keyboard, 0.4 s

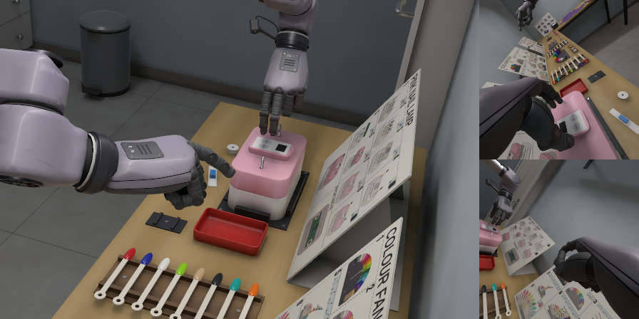R -17 467 634, 44 88 20, 79 -48 38, 0, tips 32 78 95, 26 110 122, 5 41 64, -11 37 59, -27 36 54. L 119 590 1098, 1 100 0, 18 0 98, 62, tips 15 -8 125, 24 -85 125, 5 -85 126, -11 -40 66, -27 -38 59. Base. Camera 759, 5 53 85, 100 -10 0

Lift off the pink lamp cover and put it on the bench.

L> d5 f18 s4 e5
